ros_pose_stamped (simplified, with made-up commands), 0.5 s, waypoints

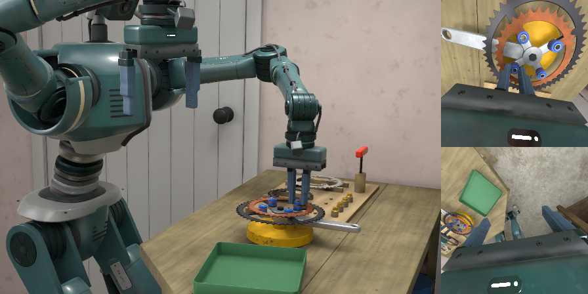R 436 -400 1206, 0 1 -100, -39 -92 0, 110. L 509 80 940, 0 0 -100, -100 0 0, 18. Base. Camera 945 -1261 1339, -42 89 -20, 90 43 1
right_pose: {position: {x: 0.4359, y: -0.3999, z: 1.2056}, orientation: {x: -0.980, y: 0.197, z: 0.003, w: 0.003}}
right_gripper: {position: 0.1100}
left_pose: {position: {x: 0.5095, y: 0.0798, z: 0.9395}, orientation: {x: 0.708, y: -0.706, z: 0.001, w: 0.001}}
left_gripper: {position: 0.0181}
base: {forward: 0.0000, left: 0.0000, turn_left: 0.000}

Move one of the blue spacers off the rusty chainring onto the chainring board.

right_pose: {position: {x: 0.4358, y: -0.4000, z: 1.2057}, orientation: {x: -0.980, y: 0.197, z: 0.003, w: 0.003}}
left_pose: {position: {x: 0.5089, y: 0.1000, z: 0.9625}, orientation: {x: 0.708, y: -0.706, z: 0.002, w: 0.001}}
left_gripper: {position: 0.0133}
